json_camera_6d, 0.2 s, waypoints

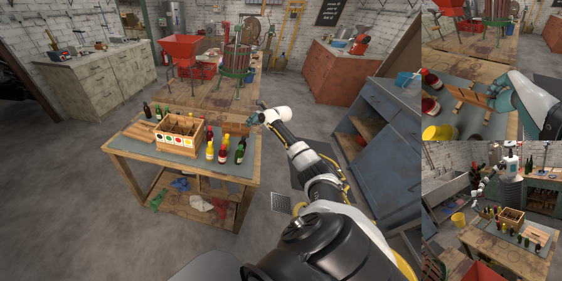R 206 -88 866, -56 51 66, 26 -65 72, 0, tips 15 38 124, 24 54 125, 7 53 125, -10 40 60, -21 39 54. Base. Head -35 40. Camera 663, 1 -74 -67
{"arm": {"position": [0.206, -0.088, 0.866], "rotation": [-0.790, -0.567, -0.233, 0.255, -0.649, 0.716], "gripper": 0.000, "thumb": [0.015, 0.038, 0.124], "index": [0.024, 0.054, 0.125], "middle": [0.007, 0.053, 0.125], "ring": [-0.010, 0.040, 0.060], "little": [-0.021, 0.039, 0.054]}, "base": [0.000, 0.000, 0.000], "head": [-0.603, 0.706]}

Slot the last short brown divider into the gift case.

{"arm": {"position": [0.195, -0.125, 0.831], "rotation": [-0.833, -0.492, -0.254, 0.203, -0.698, 0.687], "gripper": 0.000, "thumb": [0.016, 0.050, 0.120], "index": [0.023, 0.048, 0.123], "middle": [0.006, 0.047, 0.122], "ring": [-0.010, 0.041, 0.058], "little": [-0.021, 0.040, 0.053]}, "base": [0.000, 0.000, 0.000], "head": [-0.602, 0.706]}
